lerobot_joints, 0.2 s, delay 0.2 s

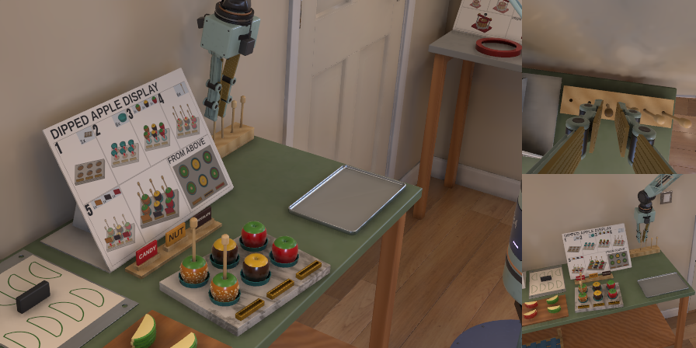R joints 6 37 95 -4 38 27, 888 -99 126, 17 -6 -98, -50 -87 -3, 22. Torso joints 39. Base. Camera 687 1727 918, 4 -88 -47, -100 -6 3
{"j1.pos": 5.6, "j2.pos": 36.8, "j3.pos": 95.1, "j4.pos": -3.9, "j5.pos": 38.2, "j6.pos": 27.4, "grip.pos": 12, "t1.pos": 38.7, "forward.pos": 0.0, "left.pos": 0.0, "turn_left.pos": 0.0}

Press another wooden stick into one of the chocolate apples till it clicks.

{"j1.pos": 5.6, "j2.pos": 37.1, "j3.pos": 95.3, "j4.pos": -4.0, "j5.pos": 37.7, "j6.pos": 27.4, "grip.pos": 0, "t1.pos": 38.8, "forward.pos": -0.1, "left.pos": 0.0, "turn_left.pos": 0.0}
